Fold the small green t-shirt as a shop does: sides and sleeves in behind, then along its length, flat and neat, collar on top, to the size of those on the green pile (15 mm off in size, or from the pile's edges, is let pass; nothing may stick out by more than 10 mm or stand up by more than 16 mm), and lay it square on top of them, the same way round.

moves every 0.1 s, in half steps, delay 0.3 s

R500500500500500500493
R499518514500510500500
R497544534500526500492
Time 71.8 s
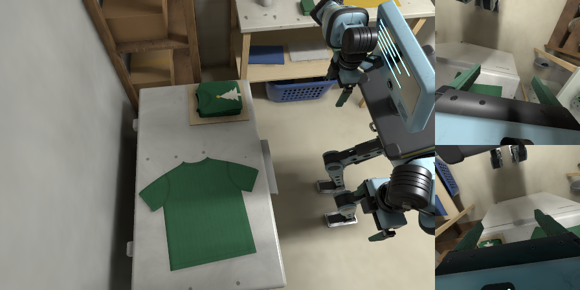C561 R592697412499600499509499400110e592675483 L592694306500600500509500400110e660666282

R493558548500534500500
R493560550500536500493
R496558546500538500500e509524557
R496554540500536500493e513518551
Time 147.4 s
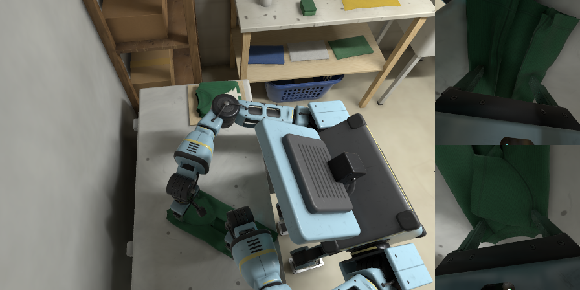C561 R466767332500600500452500413098e499711402 L510767308500600500452500413098e540689241

R506502464500476500500 L519502508500476498500e493520494
R507502467500478500500 L519502508500478498500e497510497
R509502469500478500500 L519502508500478498500
R510502472500478500500 L519502508500478500500
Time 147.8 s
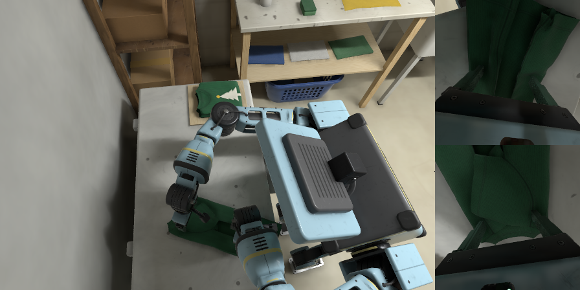C561 R466767324500600500470500405098e499712395 L515767309499600499470499405098e541689240

R510502474500478500500 L517502508500478500500
R512502474500480500500 L514502509500480500500
R512502476500482500500 L512504509502482498500
R511502478500484500500 L512502509502482498500e496506501
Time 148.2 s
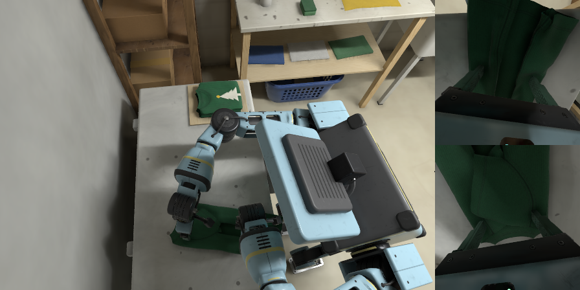C561 R468767317500600500487500401098e499713389 L519767311500600499486499401098e540689241

R511502480500484500500 L512502509500484500500e492514500
R510502482500486500500 L510504508500486500500e493512503
R507502489500492500500 L505502505e498504502
Le498504500
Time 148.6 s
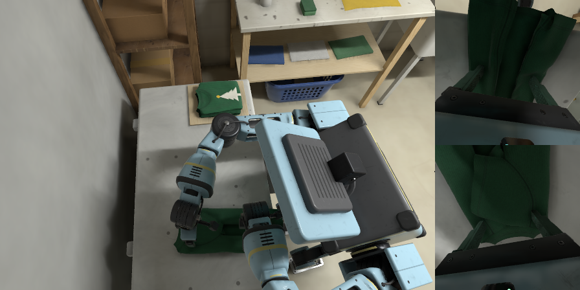C561 R471767312500600500501500400098e499713384 L522767313500600500501500400098e540688242

hold
hold
hold
hold
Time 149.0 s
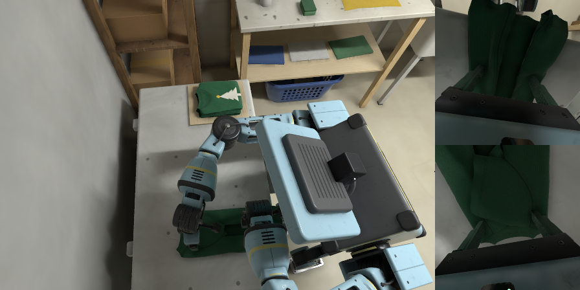C561 R472767309500600500508500400098e500713382 L523767314500600499507499400098e539690242

hold
R500492500 L500492500
R500482500 L500482500
R498468500 L500468500
R499458504500502500496 L498460498500500500496e508492492
R504464517495510503500 L493466484495510505500e507498487
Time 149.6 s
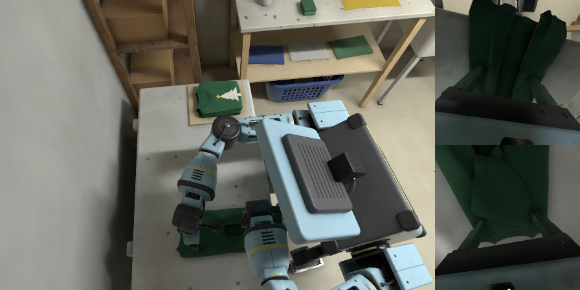C561 R472766309500600500508500400098e500713382 L523766314500600500507500400098e540690242

R506476530489518506492e497478561 L489476469490522510497e508502481
R506480536486522507500 L486480462488526510500e511500478
R509482535486524507489 L485480464488526510496e507508477
R509480533486524507500 L485480464489528512500e511502480
